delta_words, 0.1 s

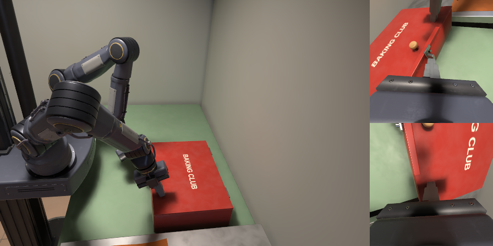R -33 704 691, 37 93 6, 91 -38 16, 0. L -118 720 830, 61 58 -55, -79 34 -51, 0. Base. Camera 815, 4 51 86, 100 -7 0

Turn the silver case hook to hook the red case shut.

R left 1 down 3 tipaway 0 open 1 L left 6 up 2 away 8 ccw 2 tipleft 1 open 12 B500500500
